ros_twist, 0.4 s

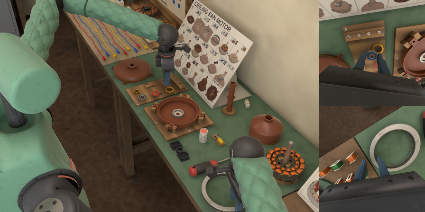R 548 -293 57, 0 0 -100, 27 96 0, 31. L 656 329 53, 0 1 -100, -38 -93 0, 31. Camera 59 -757 963, 35 68 -65, 89 -46 -1

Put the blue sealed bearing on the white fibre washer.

right_twist: {linear: {x: 0.000, y: -0.001, z: 0.000}, angular: {x: 0.00, y: 0.00, z: 0.00}}
right_gripper: {position: 0.031}
left_twist: {linear: {x: -0.054, y: -0.213, z: 0.055}, angular: {x: 0.00, y: 0.00, z: -0.51}}
left_gripper: {position: 0.026}
